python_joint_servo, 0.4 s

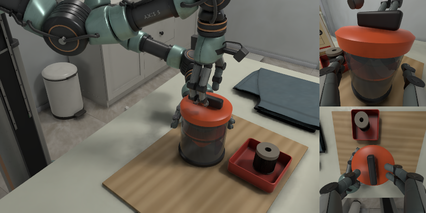R joints 53 -16 59 -9 -110 118, 647 -90 1001, 4 3 -100, -31 -95 -4, 55, tips 0 -37 145, 12 34 146, -12 38 146. L joints 30 -9 48 71 -61 -6, 638 -65 890, 35 -90 -26, -93 -36 0, 126, tips 0 76 146, 12 -73 147, -12 -74 147. Torso joints 756. Base. Camera 724 -689 1372, -26 78 -57, 95 31 0
right.servo_j([0.925, -0.282, 1.025, -0.163, -1.911, 2.053])
right.gripper.move(0.055)
right.move_thumb(0.000, -0.037, 0.145)
right.move_index(0.012, 0.034, 0.146)
right.move_middle(-0.012, 0.038, 0.146)
left.servo_j([0.519, -0.166, 0.840, 1.240, -1.061, -0.099])
left.gripper.move(0.126)
left.move_thumb(0.000, 0.076, 0.146)
left.move_index(0.012, -0.073, 0.147)
left.move_middle(-0.012, -0.074, 0.147)
torso.move(0.756)
base.move(0.000, 0.000, 0.000)

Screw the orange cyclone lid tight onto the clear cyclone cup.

right.servo_j([0.713, -0.218, 1.537, -0.077, -1.974, 1.878])
right.gripper.move(0.060)
right.move_thumb(0.000, -0.039, 0.145)
right.move_index(0.012, 0.038, 0.146)
right.move_middle(-0.012, 0.039, 0.146)
left.servo_j([0.369, -0.056, 1.202, 1.241, -1.198, 0.097])
left.move_middle(-0.012, -0.073, 0.147)
